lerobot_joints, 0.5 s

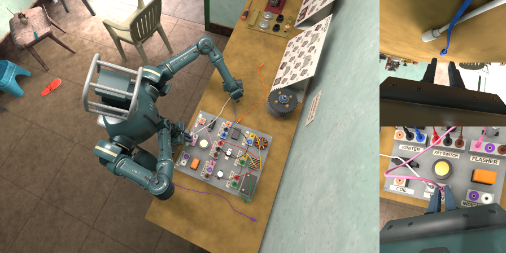R joints 109 9 -100 133 68 -82 106, 316 34 88, 50 17 -85, 38 -92 4, 10. L joints 109 55 -135 96 76 -110 -25, 380 495 37, -39 71 -58, -87 -49 0, 27. Torso joints 331. Base. Camera 555 -267 1231, -22 30 -93, 91 39 -9
{"right_j1.pos": 108.7, "right_j2.pos": 8.7, "right_j3.pos": -100.0, "right_j4.pos": 133.0, "right_j5.pos": 67.9, "right_j6.pos": -81.7, "right_j7.pos": 105.5, "right_grip.pos": 9, "left_j1.pos": 108.9, "left_j2.pos": 55.4, "left_j3.pos": -134.7, "left_j4.pos": 95.7, "left_j5.pos": 75.6, "left_j6.pos": -110.0, "left_j7.pos": -24.9, "left_grip.pos": 25, "t1.pos": 330.7, "forward.pos": 0.0, "left.pos": 0.0, "turn_left.pos": 0.0}

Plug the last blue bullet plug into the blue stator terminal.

{"right_j1.pos": 105.9, "right_j2.pos": 8.4, "right_j3.pos": -102.8, "right_j4.pos": 134.6, "right_j5.pos": 60.6, "right_j6.pos": -81.9, "right_j7.pos": 112.9, "right_grip.pos": 0, "left_j1.pos": 108.8, "left_j2.pos": 55.2, "left_j3.pos": -134.8, "left_j4.pos": 95.5, "left_j5.pos": 75.6, "left_j6.pos": -110.0, "left_j7.pos": -25.1, "left_grip.pos": 25, "t1.pos": 330.7, "forward.pos": 0.0, "left.pos": 0.1, "turn_left.pos": 0.0}
